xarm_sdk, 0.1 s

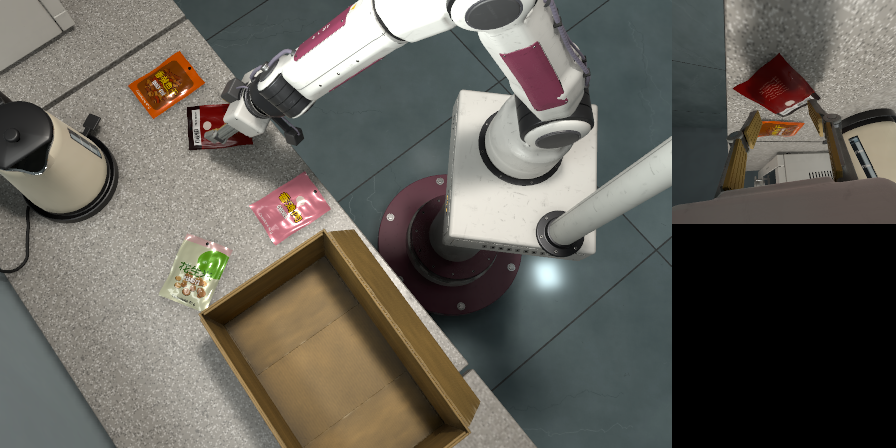R 600 35 931, 54 -14 -83, 26 97 0, 72. Camera 331 487 1966, 3 -25 -97, -99 -12 0
arm.set_servo_cartesian([599.5, 35.0, 931.1, 180.0, 34.0, 165.1])
arm.set_gripper_position(428)

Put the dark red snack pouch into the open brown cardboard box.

arm.set_servo_cartesian([614.0, 30.8, 901.1, 180.0, 34.0, 165.1])
arm.set_gripper_position(192)
